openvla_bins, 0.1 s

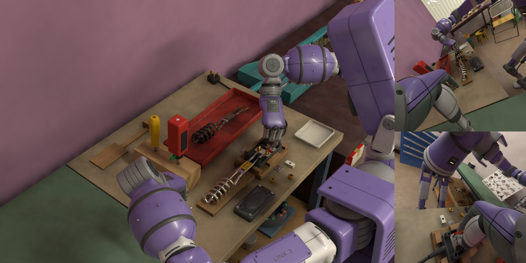R 226 29 1554, -2 78 62, 3 62 -78, 1, tips 15 35 124, 16 57 125, 7 45 62, -10 43 56. L -58 190 1241, -3 76 65, -49 55 -67, 66, tips 15 8 124, 16 -102 125, 6 -43 74, -10 -40 66. Base. Camera 1926, 2 -77 -64

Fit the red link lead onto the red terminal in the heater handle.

128 129 129 128 128 128 0 128 128 128 128 128 128 128 128 128 128 128 128 128 128 128 128 128 128 175 128 128 128 128 128 128 128 128 128 128 128 128 128 128 128
